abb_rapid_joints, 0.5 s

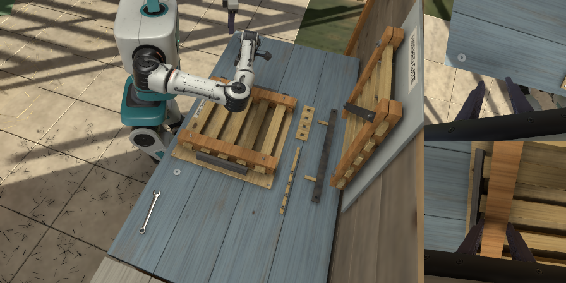R joints 84 21 -86 100 86 -92 103, 415 -38 66, -2 1 -100, -40 -92 0, 49. L joints 86 72 -78 117 93 -98 46, 389 330 128, 0 0 -100, 0 -100 0, 48. Torso joints 359. Base. Camera 234 -1024 1023, 3 58 -81, 100 -4 0
T_ROB_R: MoveAbsJ [83.5,20.6,-85.9,100.1,85.8,-92.5,103.0], vmax, fine, tool0;
T_ROB_R: g_MoveTo 49.0;
T_ROB_L: MoveAbsJ [86.3,71.5,-77.5,117.1,93.1,-98.2,45.8], vmax, fine, tool0;
T_ROB_L: g_MoveTo 48.1;
Set_torso [359.4];
Set_base [0.0,0.0,0.0];

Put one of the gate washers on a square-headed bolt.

T_ROB_R: MoveAbsJ [84.0,20.4,-85.8,100.1,86.0,-93.0,103.2], vmax, fine, tool0;
T_ROB_R: g_MoveTo 64.0;
T_ROB_L: MoveAbsJ [86.2,71.7,-77.5,116.0,92.9,-98.1,44.8], vmax, fine, tool0;
Set_base [0.1,-0.1,0.0];
